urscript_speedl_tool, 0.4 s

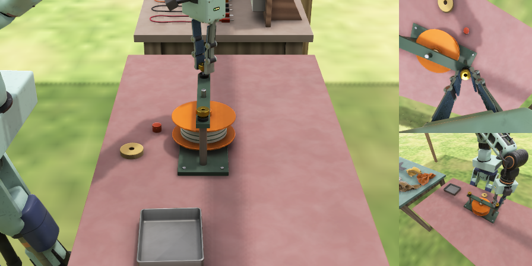R 7 639 1443, 1 100 1, -63 0 78, 25. Base. Camera 805, 0 50 86, 100 1 0

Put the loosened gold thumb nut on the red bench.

speedl(in_tool([-0.002, 0.004, -0.025, 0.00, 0.00, 0.14]), a=5)
rq_move(255)
set_base([0.000, 0.000, 0.000])
